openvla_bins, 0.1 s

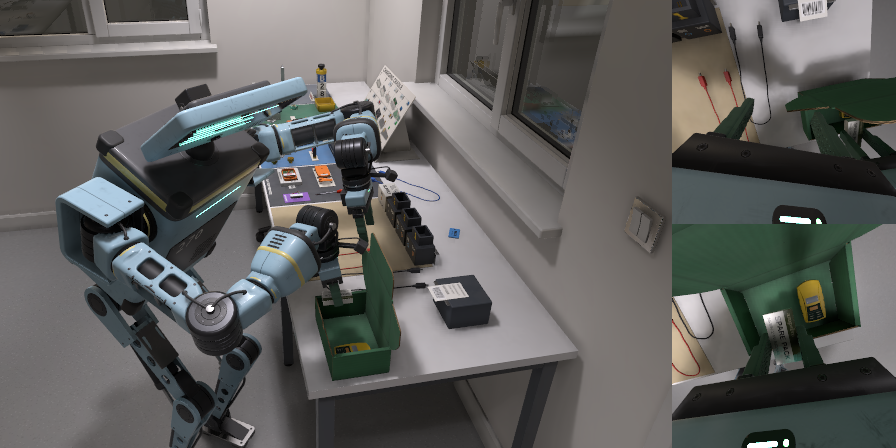R 2 167 1349, 20 82 54, 13 52 -84, 35. L 78 13 1450, 20 87 45, -21 49 -85, 80. Base. Camera 1746, 1 -85 -53

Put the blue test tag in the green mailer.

130 130 138 128 124 128 75 142 121 143 128 129 129 186 128 128 128
